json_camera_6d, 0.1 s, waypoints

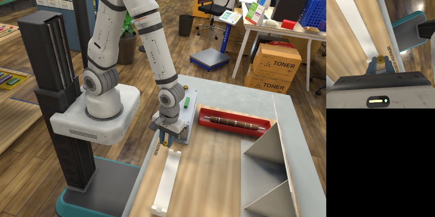R 11 130 852, -7 78 62, -85 -37 37, 23. Base. Camera 733, 7 -77 -63
{"arm": {"position": [0.011, 0.130, 0.852], "rotation": [-0.522, 0.502, -0.690, -0.850, -0.372, 0.372], "gripper": 0.023}, "base": [0.000, 0.000, 0.000]}

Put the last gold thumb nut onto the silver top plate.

{"arm": {"position": [0.026, 0.110, 0.854], "rotation": [-0.305, 0.585, -0.752, -0.950, -0.239, 0.199], "gripper": 0.015}, "base": [0.000, 0.000, 0.000]}
